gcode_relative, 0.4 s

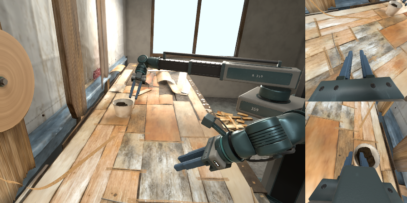R 486 -728 109, 63 37 -68, 63 -75 17, 22. L 725 -210 114, 14 -73 -66, -93 -33 17, 22. Camera 1085 32 467, -65 -66 -37, -72 69 4

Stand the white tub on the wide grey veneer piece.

T1 G91 G1 X10.3 Y7.1 Z-24.8 A-6.0 B6.8 C-1.9 S21.6
T2 G91 G1 X0.0 Y-0.1 Z0.0
